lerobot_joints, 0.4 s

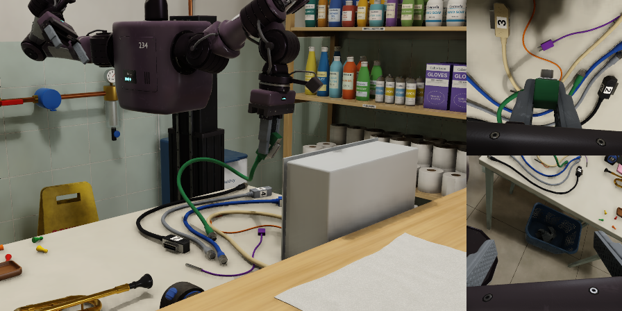R joints 87 79 -37 142 -60 47 -108, 299 -88 368, 8 76 -65, 88 25 40, 110. L joints 15 124 -35 90 -68 38 -2, 317 614 188, 7 -8 -99, 99 10 6, 19. Torso joints 684. Camera 1239 1286 428, -75 -62 -22, -64 77 0
{"right_j1.pos": 87.3, "right_j2.pos": 79.2, "right_j3.pos": -37.1, "right_j4.pos": 141.6, "right_j5.pos": -59.9, "right_j6.pos": 46.9, "right_j7.pos": -108.1, "right_grip.pos": 100, "left_j1.pos": 15.0, "left_j2.pos": 124.0, "left_j3.pos": -35.5, "left_j4.pos": 90.1, "left_j5.pos": -68.5, "left_j6.pos": 37.8, "left_j7.pos": -2.1, "left_grip.pos": 17, "t1.pos": 683.9}

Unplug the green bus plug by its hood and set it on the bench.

{"right_j1.pos": 87.2, "right_j2.pos": 79.2, "right_j3.pos": -37.1, "right_j4.pos": 141.6, "right_j5.pos": -59.9, "right_j6.pos": 46.9, "right_j7.pos": -108.1, "right_grip.pos": 100, "left_j1.pos": 32.2, "left_j2.pos": 124.2, "left_j3.pos": -53.1, "left_j4.pos": 93.8, "left_j5.pos": -66.7, "left_j6.pos": 47.5, "left_j7.pos": 0.1, "left_grip.pos": 0, "t1.pos": 684.3}
